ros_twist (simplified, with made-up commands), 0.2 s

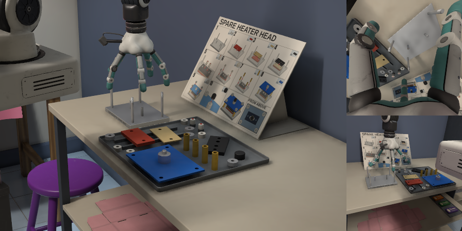R 531 161 130, 1 0 -100, 98 -21 1, 158, tips 0 -88 147, 109 -35 133, 51 71 147, -51 71 147, -112 -36 130. Base. Camera -484 -1125 645, 63 69 -36, 74 -67 1

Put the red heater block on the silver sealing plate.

twist: {linear: {x: -0.013, y: -0.017, z: -0.001}, angular: {x: 0.00, y: 0.00, z: 0.00}}
gripper: {position: 0.158}
thumb: {thumb_x: 0.000, thumb_y: 0.009, thumb_z: -0.001}
index: {index_x: 0.000, index_y: 0.000, index_z: 0.000}
middle: {middle_x: -0.006, middle_y: -0.011, middle_z: -0.002}
ring: {ring_x: 0.005, ring_y: -0.008, ring_z: 0.000}
little: {little_x: 0.000, little_y: 0.000, little_z: 0.000}
cmd_vel: {linear: {x: 0.000, y: 0.000}, angular: {z: 0.00}}
